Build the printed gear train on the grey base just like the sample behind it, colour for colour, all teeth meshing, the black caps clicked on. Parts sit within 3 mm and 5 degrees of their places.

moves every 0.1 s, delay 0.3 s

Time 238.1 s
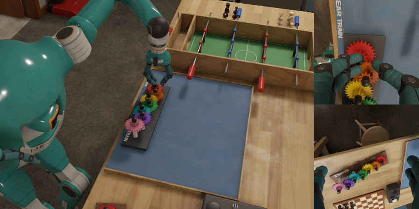C544 R416676361526596511538480590126t500425646i512574647m488574647e337646326 L501718504500600500596500472015t500517646i512485646m488485646e462655567

hold
Li500498501
L501501500m500497501
L502497500m500497502
Li500498501
Li500500501
Li500501500m500501499
hold
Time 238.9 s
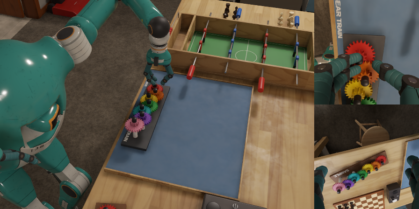C544 R416676361526596511538480590126t500425646i512574647m488574647e337646326 L502717504500600500596500472017t500517645i512484647m488483647e462655567

L500498500t500504500i500496499m500497499
L500488500t500512501i500488500m500489500
L500476499t500511500m500489500e501503500
L500463498i500492500e505503498
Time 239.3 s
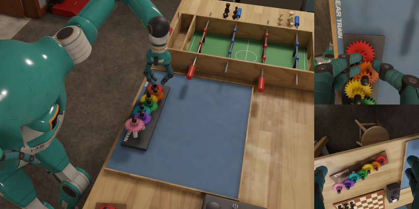C544 R416675361526596511538480590126t500425646i512574647m488574647e337646326 L502717504500600500596500472017t500517645i512484647m488484647e462655567

L501454495e510500496
L503451487
L503454481
L502464482
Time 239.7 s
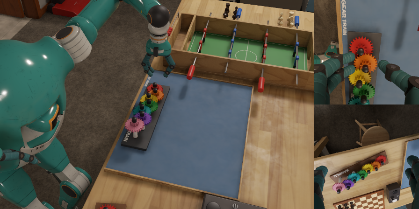C544 R416675361526596511538480590126t500425646i512574647m488574647e337646326 L502704503501600500596500473039t500528645i512473647m488473647e463656567

L502474485
L502483490
L501490494
hold
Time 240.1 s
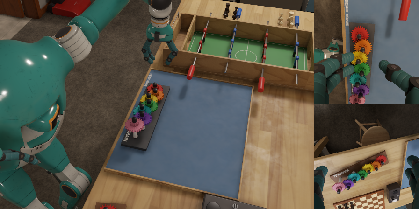C544 R416676361526596511538480590126t500425646i512574647m488574647e337646326 L503686496500600500596500472040t500529645i512472647m488472647e472652561

hold
hold
hold
hold
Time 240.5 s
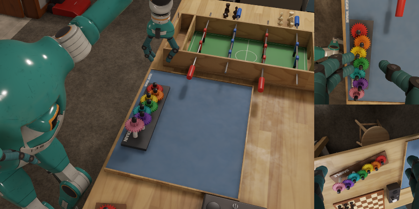C544 R416676361526596511538480590126t500425646i512574647m488574647e337646326 L503682494500600500596500472040t500529645i512472647m488472647e475650558

hold
hold
hold
hold
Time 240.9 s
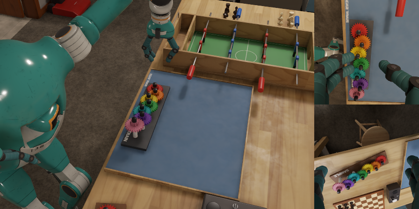C544 R416676361526596511538480590126t500425646i512574647m488574647e337646326 L503682494500600500596500472040t500529645i512472647m488472647e475650558

hold
hold
hold
hold
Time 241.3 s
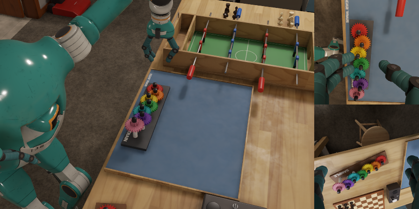C544 R416676361526596511538480590126t500425646i512574647m488574647e337646326 L503682494500600500596500472040t500529645i512472647m488472647e475650558

done
